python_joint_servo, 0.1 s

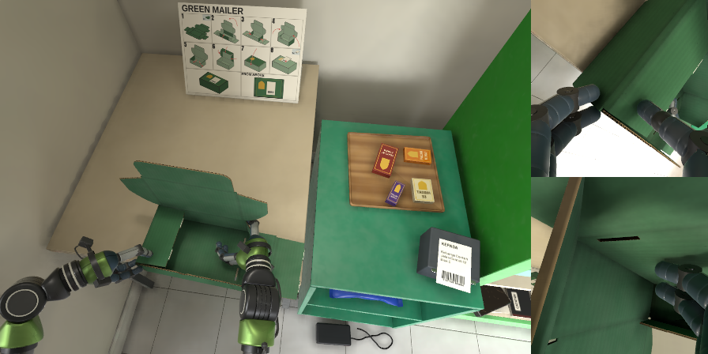R joints -2 3 92 19 -22 -145, 661 -100 34, 54 63 -56, -83 50 -25, 76, tips 0 -52 145, 12 41 145, -12 42 146. L joints 3 -3 115 58 -63 121, 552 107 86, 41 -40 -82, 51 -65 57, 35, tips 0 26 146, 12 -27 147, -12 -25 147. Torso joints 511. Base. Camera 391 -256 859, 49 9 -87, 12 -99 -4
right.servo_j([-0.036, 0.056, 1.613, 0.339, -0.390, -2.529])
right.gripper.move(0.076)
right.move_thumb(0.000, -0.052, 0.145)
right.move_index(0.012, 0.041, 0.145)
right.move_middle(-0.012, 0.042, 0.146)
left.servo_j([0.057, -0.060, 2.004, 1.017, -1.096, 2.107])
left.gripper.move(0.035)
left.move_thumb(0.000, 0.026, 0.146)
left.move_index(0.012, -0.027, 0.147)
left.move_middle(-0.012, -0.025, 0.147)
torso.move(0.511)
base.move(0.000, 0.000, 0.000)

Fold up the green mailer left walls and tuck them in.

right.servo_j([-0.047, 0.052, 1.567, 0.348, -0.328, -2.583])
right.gripper.move(0.074)
right.move_thumb(0.000, -0.048, 0.145)
right.move_index(0.012, 0.043, 0.146)
left.servo_j([-0.008, 0.037, 1.979, 0.802, -1.229, 2.294])
left.gripper.move(0.032)
left.move_index(0.012, -0.021, 0.146)
torso.move(0.510)
